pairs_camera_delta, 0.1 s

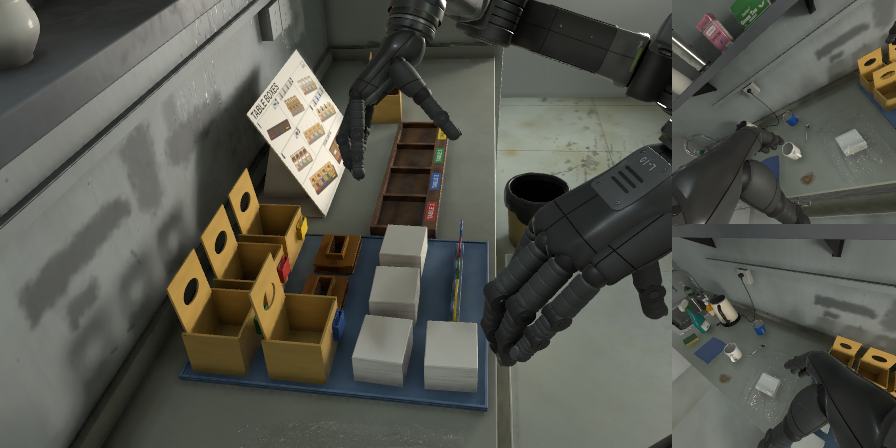R 79 -87 716, 34 94 -8, -93 35 14, 96, tips 15 -12 123, 21 106 124, 4 106 125, -13 107 122, -28 104 102. L 175 67 449, 9 83 56, 99 -13 3, 96, tips 15 12 123, 21 -106 124, 4 -106 125, -13 -107 122, -28 -104 102. Base. Camera 793, -9 -83 -56

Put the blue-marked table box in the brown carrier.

R: position x=+9 y=+26 z=-24 rotation rx=-15.1 ry=+13.3 rz=-7.3 thumb thumb_x=+0 thumb_y=+0 thumb_z=+0 | L: position x=+0 y=+0 z=+0 rotation rx=-0.1 ry=+0.0 rz=+0.0 | base forward=+0 left=+0 turn_left=+0.0
